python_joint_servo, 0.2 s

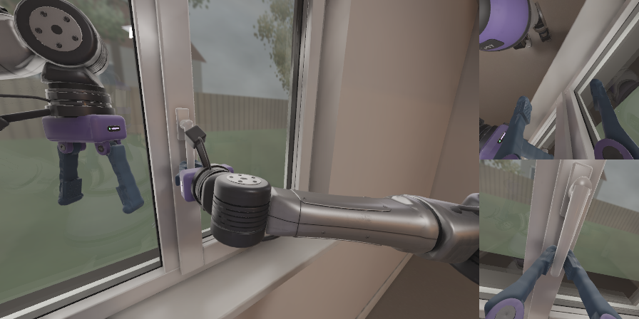R joints 100 2 -81 104 -164 60 82, 475 200 1324, 72 69 0, 69 -72 -1, 8. L joints -18 128 59 110 138 -105 53, 327 271 1312, 0 0 -100, 0 100 0, 100. Torso joints 285. Camera 134 16 1427, 95 20 -22, 21 -98 0
right.servo_j([1.746, 0.043, -1.408, 1.817, -2.857, 1.044, 1.434])
right.gripper.move(0.008)
left.servo_j([-0.319, 2.238, 1.037, 1.916, 2.406, -1.828, 0.917])
left.gripper.move(0.100)
torso.move(0.285)

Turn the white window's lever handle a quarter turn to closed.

right.servo_j([1.735, 0.049, -1.405, 1.805, -2.855, 1.002, 1.426])
right.gripper.move(0.000)
left.servo_j([-0.321, 2.236, 1.035, 1.916, 2.403, -1.828, 0.915])
